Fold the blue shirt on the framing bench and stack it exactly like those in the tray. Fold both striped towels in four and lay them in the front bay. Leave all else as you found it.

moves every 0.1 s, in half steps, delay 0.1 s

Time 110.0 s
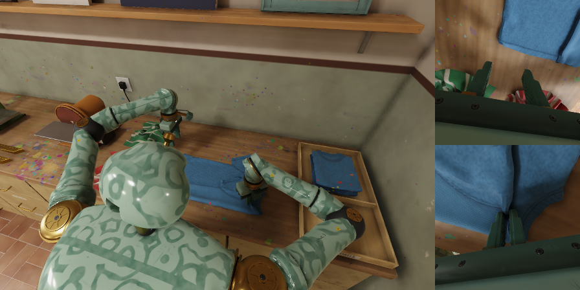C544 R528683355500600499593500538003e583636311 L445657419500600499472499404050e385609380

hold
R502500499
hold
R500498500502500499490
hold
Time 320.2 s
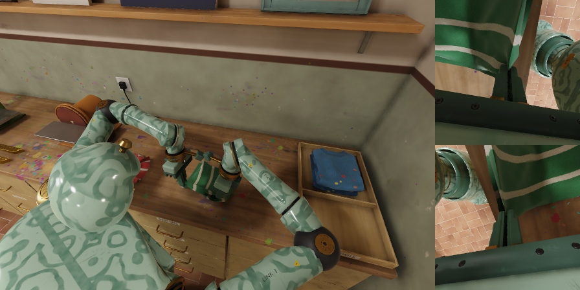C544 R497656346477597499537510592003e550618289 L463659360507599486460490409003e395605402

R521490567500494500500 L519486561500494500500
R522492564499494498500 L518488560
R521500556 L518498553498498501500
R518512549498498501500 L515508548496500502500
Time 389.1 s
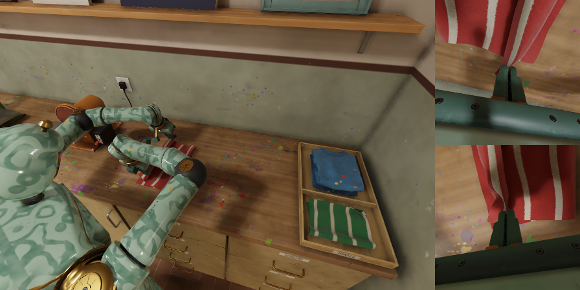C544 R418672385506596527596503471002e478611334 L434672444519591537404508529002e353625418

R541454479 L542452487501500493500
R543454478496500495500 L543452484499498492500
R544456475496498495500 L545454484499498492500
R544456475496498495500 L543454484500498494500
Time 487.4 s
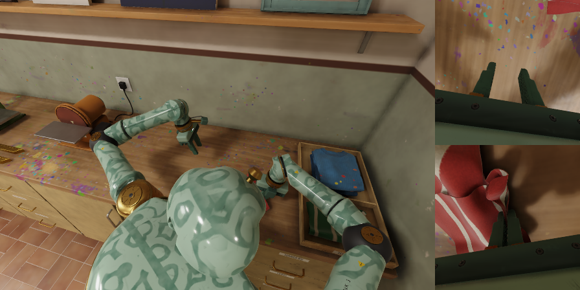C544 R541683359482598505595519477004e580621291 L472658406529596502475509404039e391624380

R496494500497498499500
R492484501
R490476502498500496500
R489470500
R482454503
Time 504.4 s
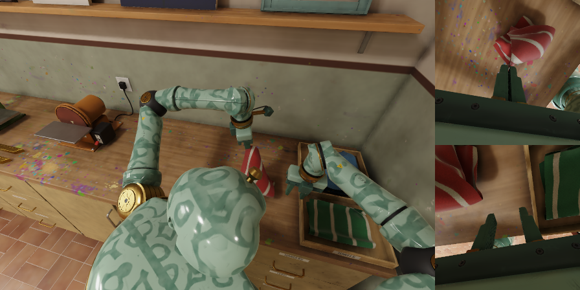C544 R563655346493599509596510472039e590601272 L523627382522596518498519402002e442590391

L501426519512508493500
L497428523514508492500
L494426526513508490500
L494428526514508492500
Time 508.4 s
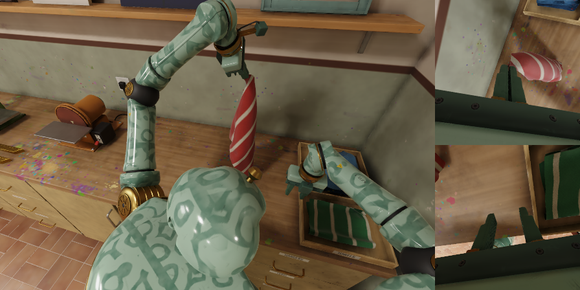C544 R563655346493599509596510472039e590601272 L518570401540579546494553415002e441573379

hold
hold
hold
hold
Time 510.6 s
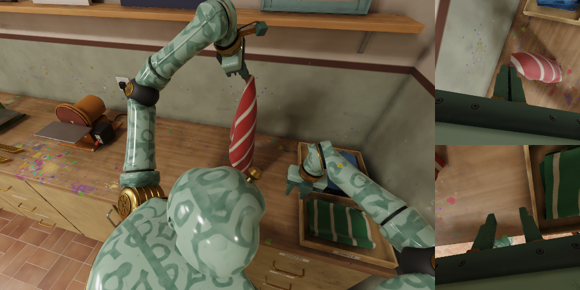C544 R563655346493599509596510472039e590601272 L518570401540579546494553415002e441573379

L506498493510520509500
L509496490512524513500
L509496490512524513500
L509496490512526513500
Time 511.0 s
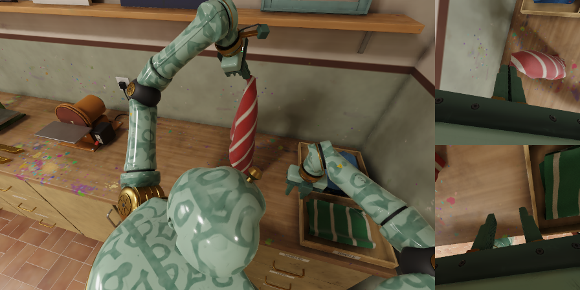C544 R563655346493599509596510472039e590601272 L519570400541579546481556420002e442573380

L507498491512526513500
L507498491512526513500
L507498491512526513500
L507496491512524513500
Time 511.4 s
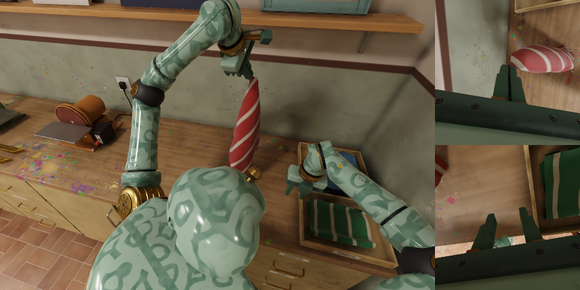C544 R563655346493599509596510472039e590601272 L521570398541579545464559428002e445574380

L507496491512524513500
L507496491512526513500
L507498491512526513500
L508498492512526513500
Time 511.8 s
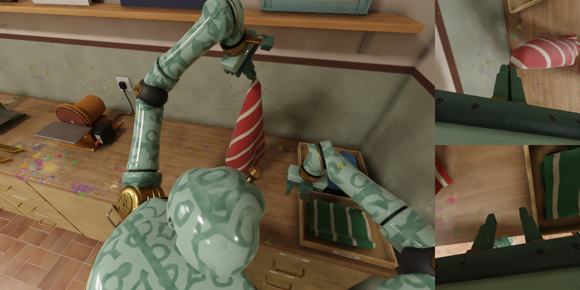C544 R563655346493599509596510472039e590601272 L522569396542580543444560443002e447574380

L508498492512524513500
L505500491512526513500
L503502490513526512500
L501504493513526512500
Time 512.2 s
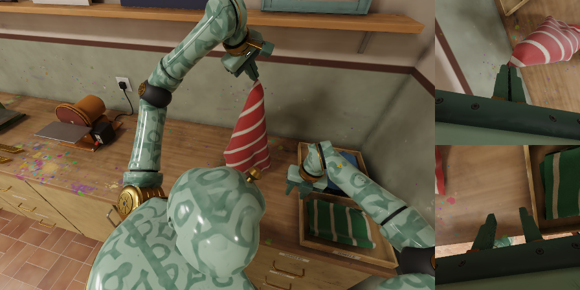C544 R563655346493599509596510472039e590601272 L524569395542580542430558459002e450575380

L500504494512524513500
L501504493512526513500
L501504491512526513500
L501504491512526513500
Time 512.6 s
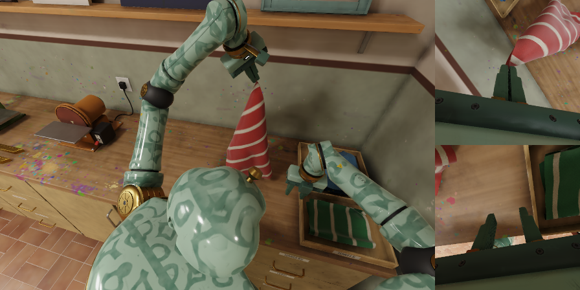C544 R563655346493599509596510472039e590601272 L525570394543580541419554478002e451576381

L499502492512526513500
L501504493512526513500e499498498
L501504493512526513500
L500504494513526512500
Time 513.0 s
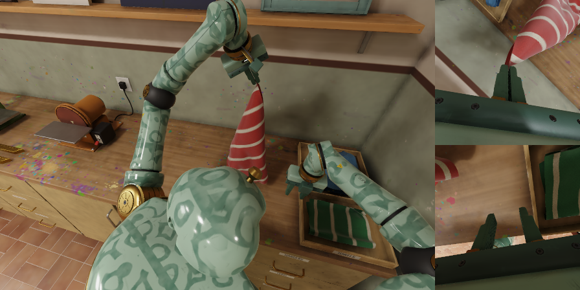C544 R563655346493599509596510472039e590601272 L525571392543581540412547498002e452577382

L500502494513526512500
L500504494512524513500e499498498
L500508494512524513500
L481524497507516512500
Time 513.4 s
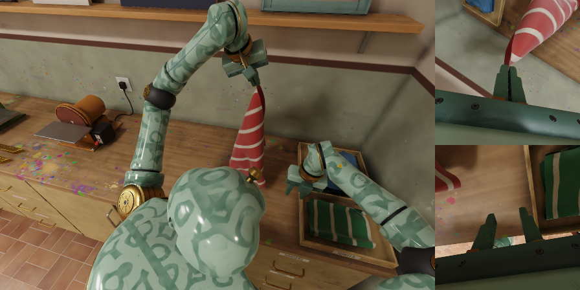C544 R563655346493599509596510472039e590601272 L525572391543581539410538519002e452578382

L463544504500508511500
L452556509497502510500
L450558510495500509500e442520517
L451556507496502510500e441520514
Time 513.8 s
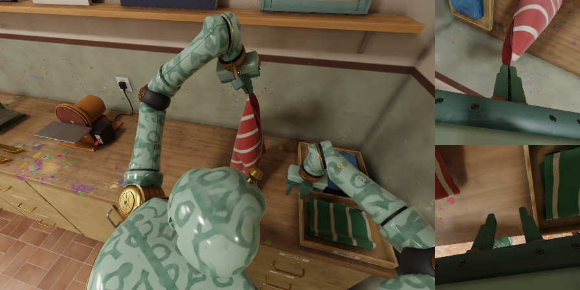C544 R563655346493599509596510472039e590601272 L519580392540583538409531527002e445582386

L450554505496502510500
L451558507496502510500
L452558509496502510500
L452556509497502510500
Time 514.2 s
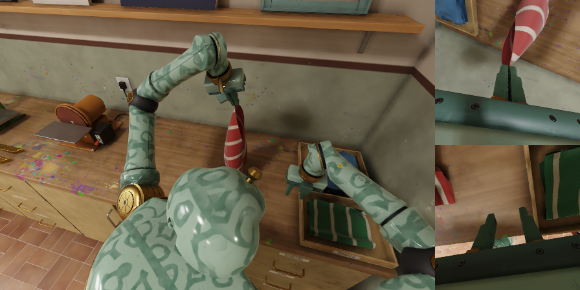C544 R563655345493599509595510472039e590601272 L509592394534587535407526527002e434587389

L453550506497500510500
L469532504
hold
hold
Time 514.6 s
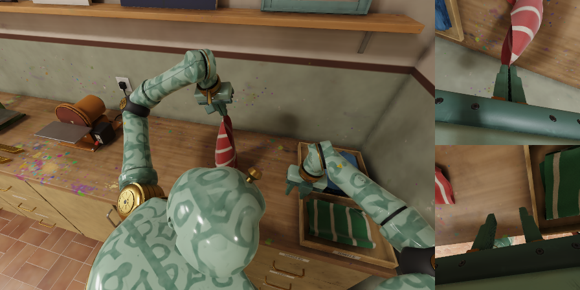C544 R563655346493599509596510472039e590601272 L501602395530589534406521527002e426593390

hold
L499498498
hold
hold
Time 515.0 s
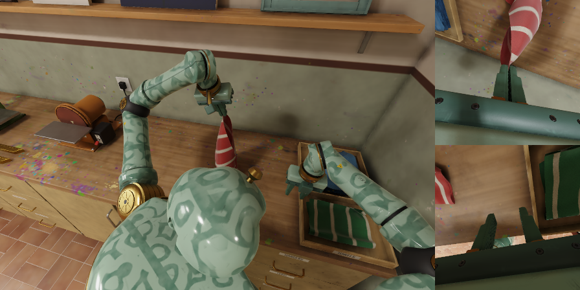C544 R563655346493599509596510472039e590601272 L501603395529590533406521527002e426593390

hold
hold
hold
hold
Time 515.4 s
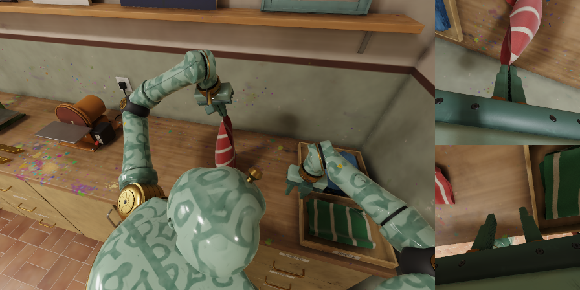C544 R563655346493599509596510472039e590601272 L501603395529590534406521527002e426593390

hold
hold
hold
hold
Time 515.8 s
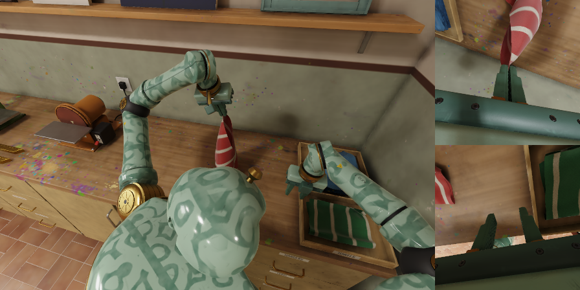C544 R563655346493599509596510472039e590601272 L501603395529590534406521527002e426593390

hold
hold
hold
hold
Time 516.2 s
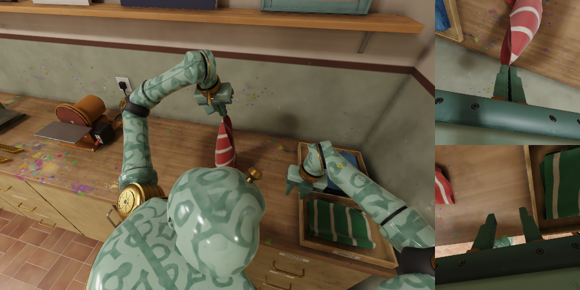C544 R563655346493599509596510472039e590601272 L501603395529590534406521527002e426593390

hold
hold
hold
hold
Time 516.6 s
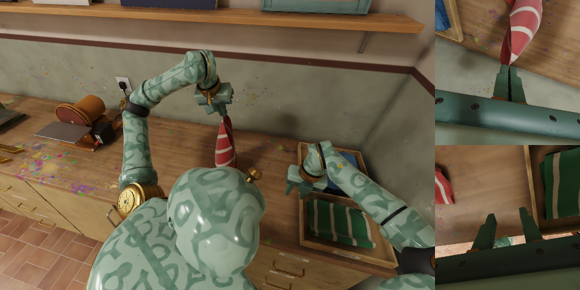C544 R563655346493599509596510472039e590601272 L501603395529590534406521527002e426593390

hold
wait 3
R497500499500498500500 L497502499
R493500499502486499500 L486516502499502503500
R487498499504472498500 L471532503495502504500
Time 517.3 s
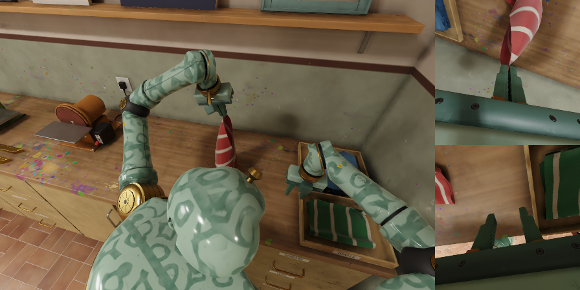C544 R563655346493599509596510472039e590601273 L501603395529590534406521527002e426593390

R483498501504466498500 L463542504493502505500
R481498501503464497500 L462544507493502505500
R483498501503464497500 L464544506496502506500
R482498499504464498500 L463542504496500506500
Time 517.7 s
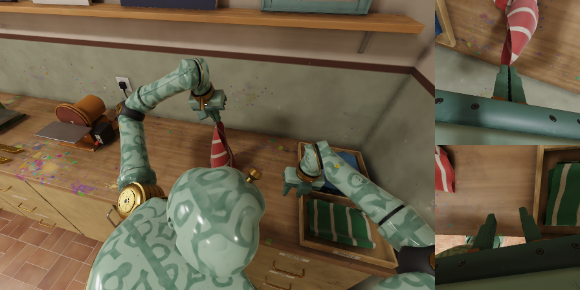C544 R560655346492599509599509494039e590601273 L494611396527591530406519527002e419599391

R482498499504464498500 L465542504496500506500
R483500501506464498500 L463542504493500505500
R483500501506464498500 L464544506493502505500
R482500499504464498500 L464544506493502505500
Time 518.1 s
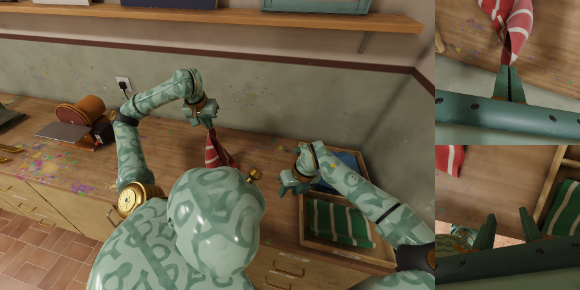C544 R557655346491599510598507520039e589600274 L487620397524593527405517527002e412606391

R482498499504464498500 L464542506496502506500
R483498501504466498500 L463540504496500506500
R483498501504466498500 L465540504495500504500
R483498501504464498500 L466540506495500504500
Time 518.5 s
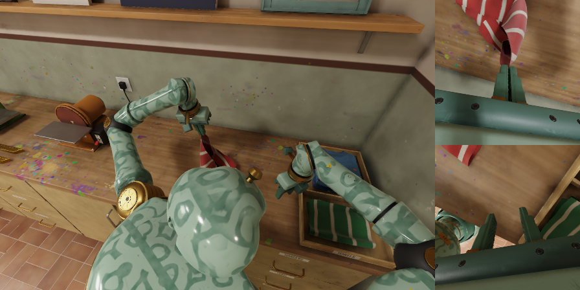C544 R553655346490599510589505545039e588600275 L479629399521595523405514527002e405612389

R483498501504464498500 L464540506495502504500
R482498499504464500500 L464538506
R482498499504464500500 L463538504497500503500
R485500500504464500500 L463538504497500503500
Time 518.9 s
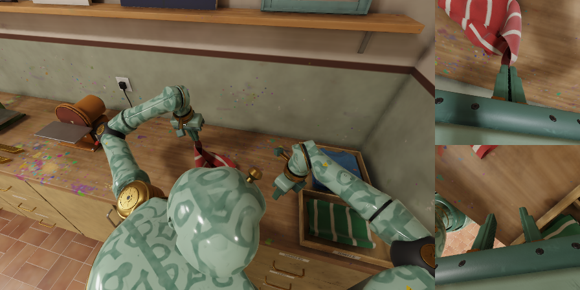C544 R550655346488599510575503567039e588600276 L472638400519596520405513528002e398618385

R483500501504464498500 L464540506495500504500
R483500501504466498500 L464540506495500504500
R482498499504466498500 L464538506
R484498498504464500500 L464538506496502502500
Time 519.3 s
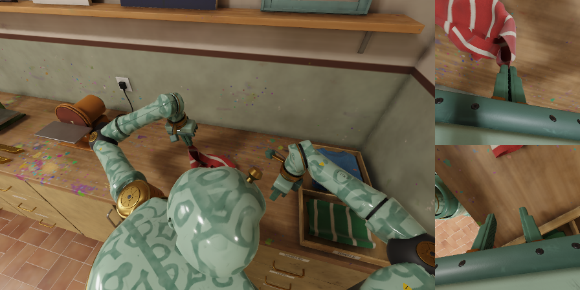C544 R546655346486599509555500583039e587600277 L464646401517597517404512527002e391623380

R484498498504464500500 L465538504494502502500
R485500500504466500500 L467536505
R489500500504478498500 L479524502499500503500
hold
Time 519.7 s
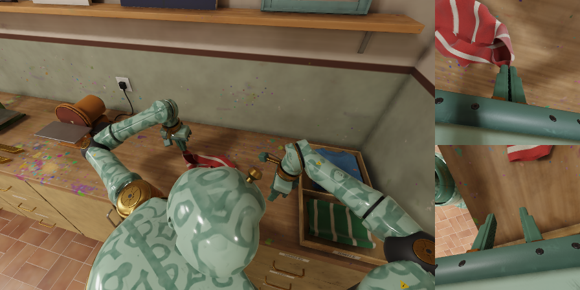C544 R543654346484598508532497595039e586601278 L457654402516598513405511528002e385627374

R499498498500500500500
L500498500
hold
hold
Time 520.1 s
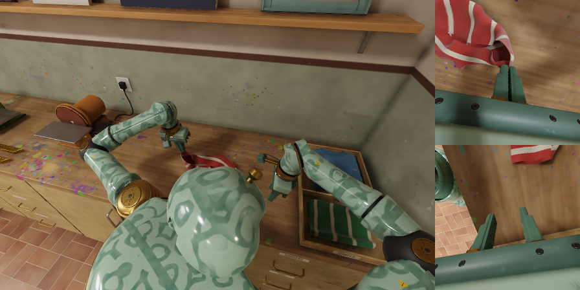C544 R542654346484598508529497596039e586600279 L456655403515598513405511528002e384627373

B498504503
B493512508
B488520514
B484527519
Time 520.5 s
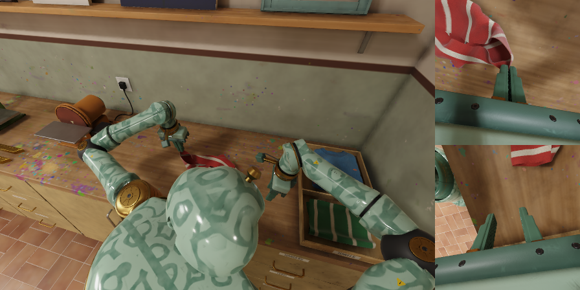C544 R540655348483598508528497596039e584601280 L453655403514598514404510527002e381627373

B480532523
B478536525
B477538526
B477538526
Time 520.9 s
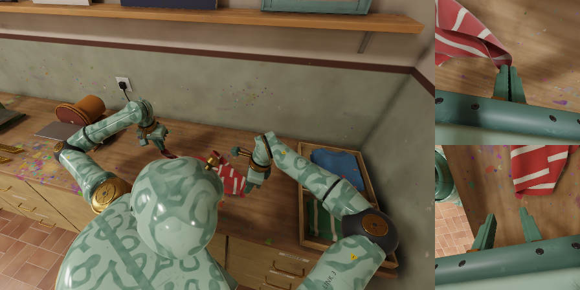C544 R520655356483598507522497597039e568601291 L429655406514598514403511521002e360627371

R500500500 B479535525
B482531522
B486524517
B489517512
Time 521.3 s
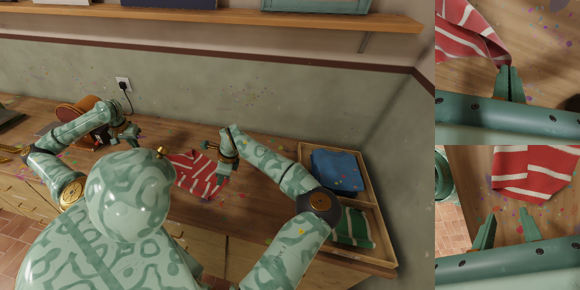C544 R496654364483598506515497599039e549601303 L402655407513598515402511514002e335627368

B494509506
hold
hold
hold
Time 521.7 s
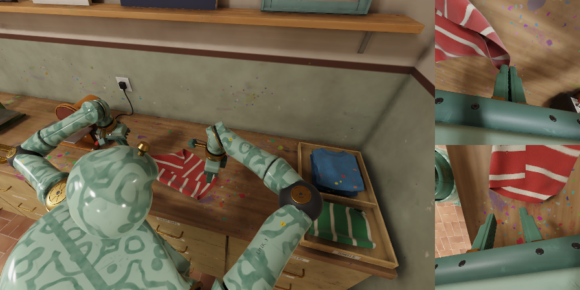C544 R488654366483598505513497599039e542601306 L393655407513598516401511512002e328627366

hold
hold
hold
hold
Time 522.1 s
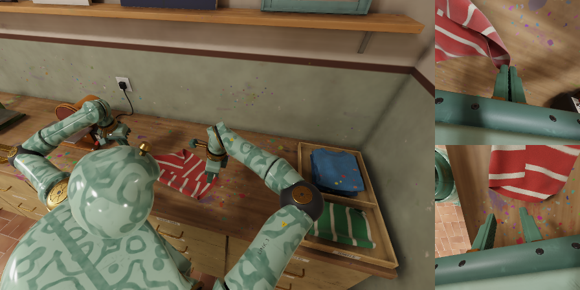C544 R488654366482598505513497599039e542601306 L394655407513598516401511512002e328627366

hold
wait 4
L504498500 B500500502
L509498501500502500500 B500500504
L513500501 B500500507
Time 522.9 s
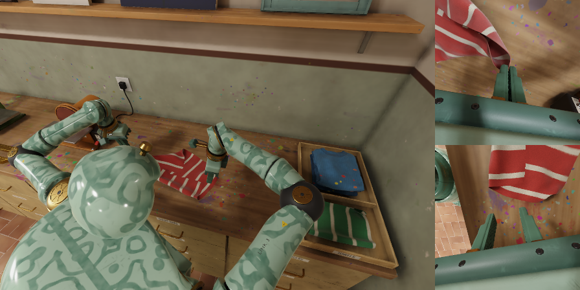C544 R488654366482598505513497599039e542601306 L394655407512598516401511512002e328627366

L518500501500504500500 B500500509
L523500503500506500500 B501500511
L528498504500506500500 B501501513
L530498505500506500500 B501501516
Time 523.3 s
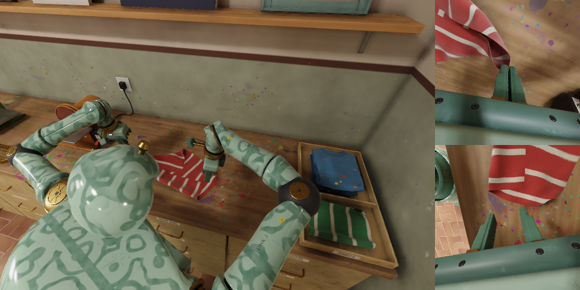C544 R486654367482598505511497599039e541601309 L394655407513598515401511512002e327626367

L533498506500506500500 B500500518
L537500506500508500500 B500500519
L543498504502508499500 B501501521
L545498505502510499500 B501501522
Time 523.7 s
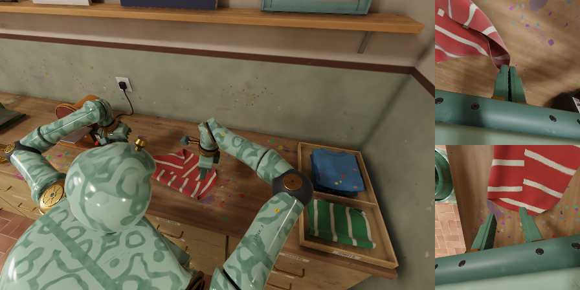C544 R481654370482598504505497600039e539601315 L395655407512598515401511512002e326623368

L546500507500510500500 B501500523
L548500506500510500500 B501500524
L550498505500510500500 B501501525
L549498508500510500500 B501501525
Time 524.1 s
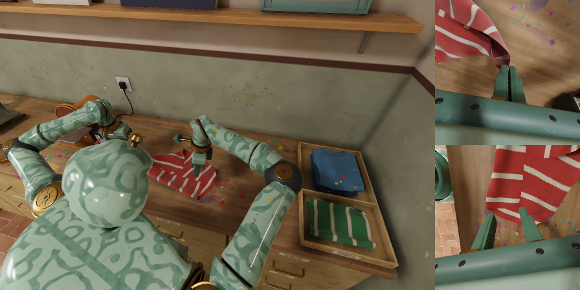C544 R475655374482598503500497600039e536601323 L395655407512598515401510513002e325621369

L549498508502510499500 B501501525
L550498505502510499500 B501500524
L549498504500510500500 B501500524
L545498505500508500500 B501501523
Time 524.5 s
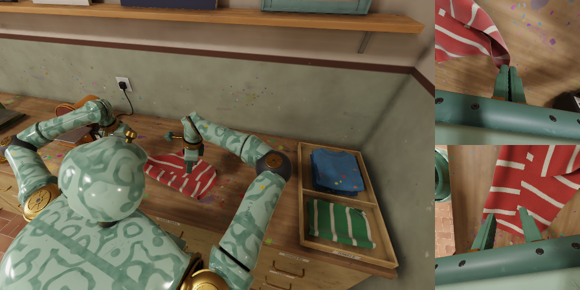C544 R467655377482598502492497600039e531601331 L395655407513598516401511513002e325619370

L542498507500508500500e528486527 B501501522
L539500506500508500500e528488525 B500501520
L539498506502508499500e524490522 B500500519
L536498503502508499500 B501500517
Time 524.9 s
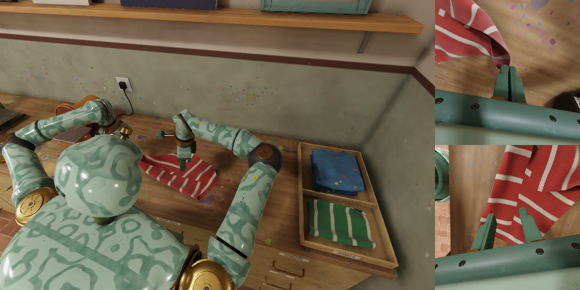C544 R460655380482598500486497599039e527601338 L395655407512598515401510513002e324616370

L529498503500506500500 B501500516
L526500505500504500500 B500501513
L520498502500504500500 B500501511
L517498499 B500500508
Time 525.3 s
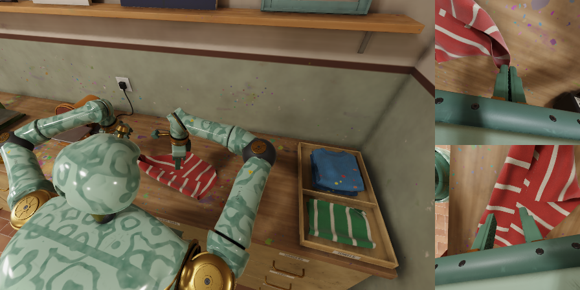C544 R454655382482598499481497598039e524601342 L396655407512598515401510513002e324615369

L513498501500502500500 B501500506
B500500504
L502498499
hold
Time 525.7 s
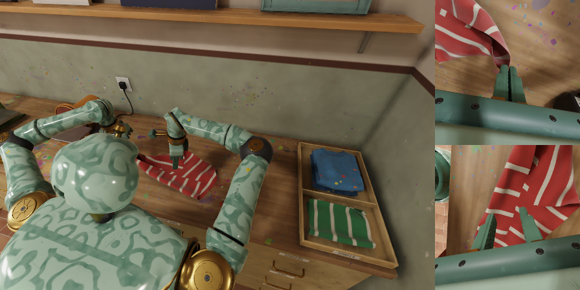C544 R452654383482598499479497598039e522601344 L396655407512598516401511513002e324615369

hold
L500500500
hold
hold
